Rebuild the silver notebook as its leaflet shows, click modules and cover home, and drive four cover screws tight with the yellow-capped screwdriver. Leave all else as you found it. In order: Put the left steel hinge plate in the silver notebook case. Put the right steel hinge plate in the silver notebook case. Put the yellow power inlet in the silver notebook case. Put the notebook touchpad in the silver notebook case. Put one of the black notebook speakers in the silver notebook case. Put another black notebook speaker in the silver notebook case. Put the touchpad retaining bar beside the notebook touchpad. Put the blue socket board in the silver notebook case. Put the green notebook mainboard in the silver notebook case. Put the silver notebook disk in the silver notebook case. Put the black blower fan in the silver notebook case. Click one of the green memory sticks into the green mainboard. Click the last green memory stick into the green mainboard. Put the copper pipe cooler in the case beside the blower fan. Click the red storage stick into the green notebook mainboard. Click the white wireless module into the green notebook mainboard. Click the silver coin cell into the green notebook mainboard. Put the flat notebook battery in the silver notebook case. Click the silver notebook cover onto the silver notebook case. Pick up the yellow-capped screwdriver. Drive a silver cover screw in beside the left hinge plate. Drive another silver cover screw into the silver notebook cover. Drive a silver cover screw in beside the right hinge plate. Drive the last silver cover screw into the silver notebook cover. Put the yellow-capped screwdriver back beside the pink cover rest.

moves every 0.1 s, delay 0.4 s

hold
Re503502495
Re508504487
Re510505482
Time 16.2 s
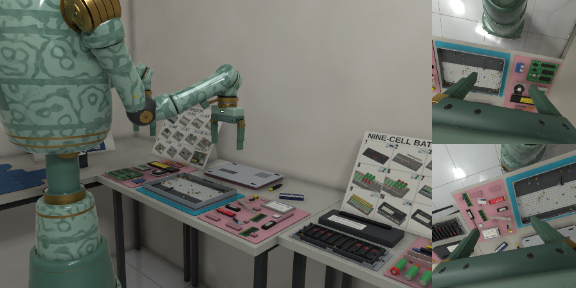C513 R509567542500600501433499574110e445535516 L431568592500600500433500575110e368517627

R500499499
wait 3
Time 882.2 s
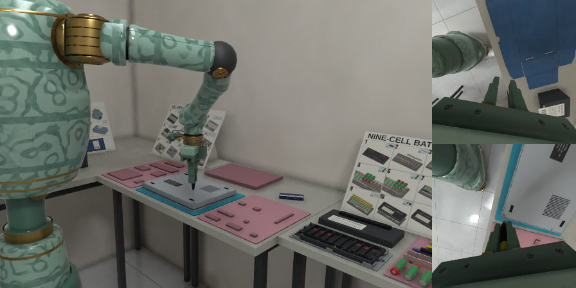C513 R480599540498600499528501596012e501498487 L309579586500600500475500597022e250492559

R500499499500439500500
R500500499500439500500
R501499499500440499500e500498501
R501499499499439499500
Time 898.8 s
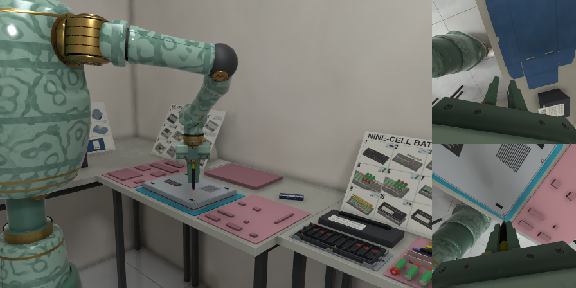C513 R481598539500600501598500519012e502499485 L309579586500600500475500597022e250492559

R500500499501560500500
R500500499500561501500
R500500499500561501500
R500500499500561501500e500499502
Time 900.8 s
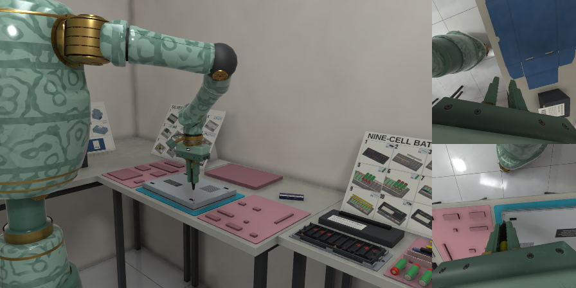C513 R480599539499600499444500583012e502499486 L309579586500600500475500597022e250492559

R500500500500536500500
R500500500500514500500
hold
hold
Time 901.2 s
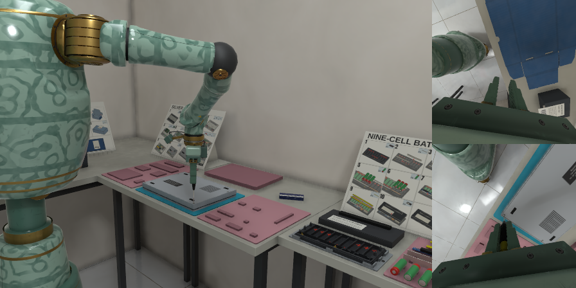C513 R481599539498600500516501599012e502499486 L309579586500600500475500597022e250492559

hold
hold
hold
R500499499500475500500
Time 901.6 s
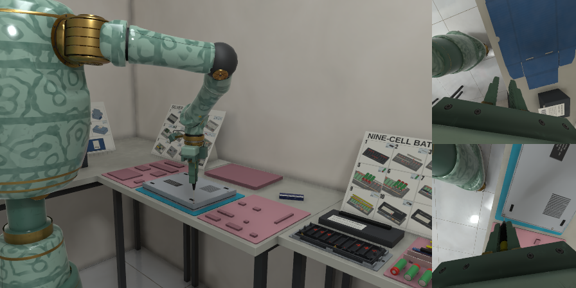C513 R481599539498600500528501596012e502499486 L309579586500600500475500597022e250492559

R499498499500450500500e500497501
R499497499500440500500
R499497500499440499500
R500499499499440499500
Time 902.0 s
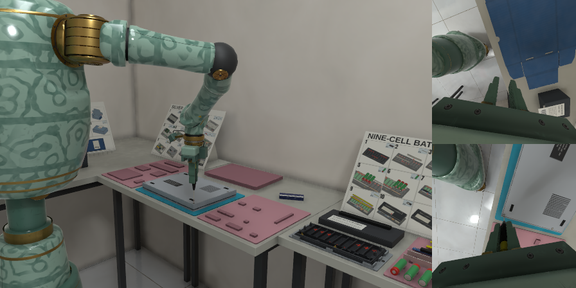C513 R481598539498600500515501599012e502499486 L309579586500600500475500597022e250492559

R500500499499440499500
R500500499500440500500
R501499500500440500500e500498501
R501499499500439500500
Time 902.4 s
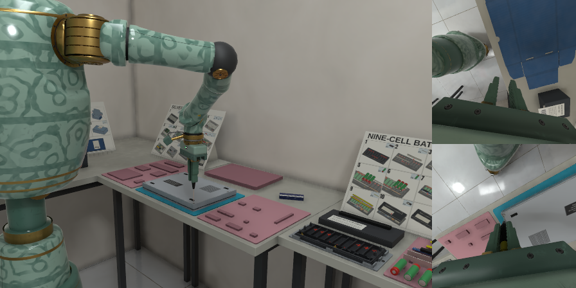C513 R480598539499600498434501575012e502498486 L309579586500600500475500597022e250492559

R501499500500439499500
R500500499500439499500
R501499499500440500500
R501499500499440500500
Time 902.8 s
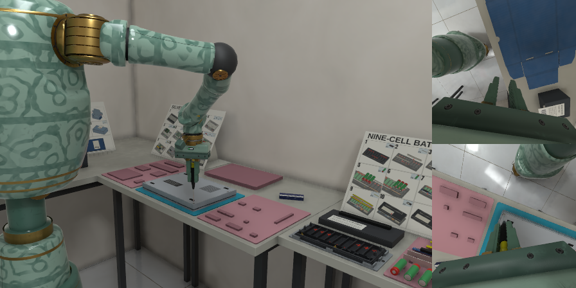C513 R481598539501600499401501485012e502498486 L309579586500600500475500597022e250492559

R501500500499439500500e500498501
R500500501500439500500
R500500501500439500500
R500500500500439499500
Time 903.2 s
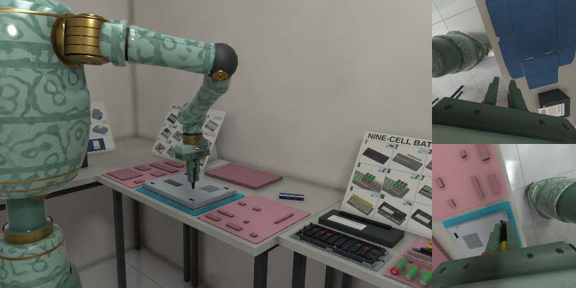C513 R481598539501600500449500414012e502499484 L310579586500600500475500597022e250492559

R500500500500439499500
R500499501500439500500e500498501
R500499501499439500500
R499499501499440499500
